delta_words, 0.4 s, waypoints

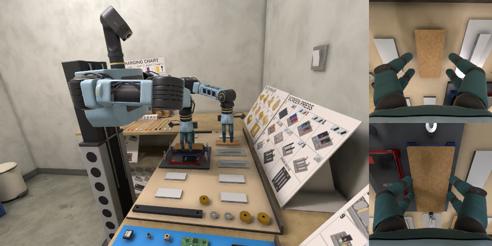R -12 359 782, 0 100 0, 19 0 98, 66, tips 19 -41 131, 19 42 131, -19 42 131, -19 -41 131. L 203 360 854, 0 100 0, -19 0 -98, 67, tips 19 42 131, 19 -42 131, -19 -42 131, -19 42 131. Base. Camera 410, -3 29 96, 100 9 0

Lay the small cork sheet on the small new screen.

R down 4 close 15t500503500i500494500m500495500r500504500 L left 1 down 8 away 1 open 1t500500500i500500500m500500500r500500500
